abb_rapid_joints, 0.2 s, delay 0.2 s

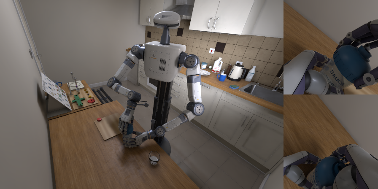R joints 38 20 -66 103 9 -81 66, 518 -6 981, 4 5 -100, 100 4 4, 72, tips 15 6 125, 22 92 125, 4 95 125, -13 91 122, -28 87 110. L joints 13 22 -46 76 -30 14 134, 521 -9 917, 8 -97 -24, -100 -8 0, 60, tips 18 -13 128, 26 -88 129, 2 -88 132, -12 -104 121, -28 -102 103. Torso joints 881. Camera 1038 363 1620, -76 -41 -50, -50 86 5
T_ROB_R: MoveAbsJ [38.0,20.2,-66.0,103.4,8.5,-81.1,66.2], vmax, fine, tool0;
T_ROB_R: g_MoveTo 72.1;
T_ROB_R: Set_thumb [15.1,6.5,124.6];
T_ROB_R: Set_index [21.6,92.2,125.4];
T_ROB_R: Set_middle [3.8,94.9,125.2];
T_ROB_R: Set_ring [-12.7,90.6,121.6];
T_ROB_R: Set_little [-27.7,87.0,109.5];
T_ROB_L: MoveAbsJ [13.1,22.4,-46.2,75.7,-29.6,13.6,134.3], vmax, fine, tool0;
T_ROB_L: g_MoveTo 60.4;
T_ROB_L: Set_thumb [17.6,-12.5,127.8];
T_ROB_L: Set_index [25.8,-88.2,128.6];
T_ROB_L: Set_middle [1.6,-87.6,131.9];
T_ROB_L: Set_ring [-12.4,-103.9,121.5];
T_ROB_L: Set_little [-27.7,-102.0,103.4];
Set_torso [880.6];

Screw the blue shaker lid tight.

T_ROB_R: MoveAbsJ [34.8,0.9,-57.8,87.3,-8.5,-110.8,98.8], vmax, fine, tool0;
T_ROB_R: g_MoveTo 57.6;
T_ROB_R: Set_thumb [18.8,56.9,110.5];
T_ROB_R: Set_index [20.0,62.0,122.5];
T_ROB_R: Set_middle [4.5,77.8,123.4];
T_ROB_R: Set_ring [-11.9,83.0,121.6];
T_ROB_R: Set_little [-27.8,86.7,109.4];
T_ROB_L: MoveAbsJ [13.0,22.2,-46.1,75.6,-29.6,13.7,134.1], vmax, fine, tool0;
T_ROB_L: g_MoveTo 45.5;
T_ROB_L: Set_thumb [20.5,-51.2,121.2];
T_ROB_L: Set_index [24.2,-65.9,128.7];
T_ROB_L: Set_middle [1.0,-73.7,130.7];
T_ROB_L: Set_ring [-12.3,-103.4,121.4];
T_ROB_L: Set_little [-27.7,-102.2,103.3];
